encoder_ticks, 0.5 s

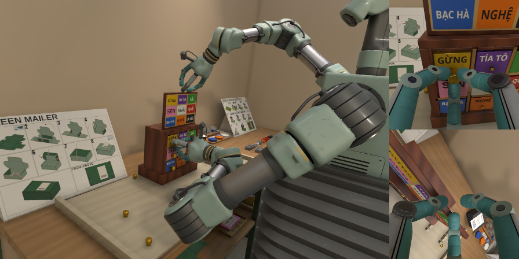R joints 131 12 -118 94 108 -73 163, 614 -26 386, 65 0 -76, 38 -87 32, 21, tips 0 -18 146, 17 9 146, -16 10 146. L joints 41 27 -74 121 -7 -94 -136, 562 60 178, 99 -10 -6, -6 -86 50, 11, tips 0 13 145, 12 -7 146, -12 -7 146. Torso joints 374. Base. Camera 15 739 456, 56 -80 -24, -80 -59 9
3537,2184,707,3114,3282,1217,3900,21,0,-18,146,17,9,146,-16,10,146,2519,2352,1207,3429,1966,981,501,11,0,13,145,12,-7,146,-12,-7,146,374,0,0,2048

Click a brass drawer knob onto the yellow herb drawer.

3529,2180,703,3113,3281,1219,3901,32,0,-29,150,17,9,146,-22,9,147,2528,2351,1208,3415,1969,994,502,0,0,2,140,-3,1,137,4,1,137,373,0,0,2048
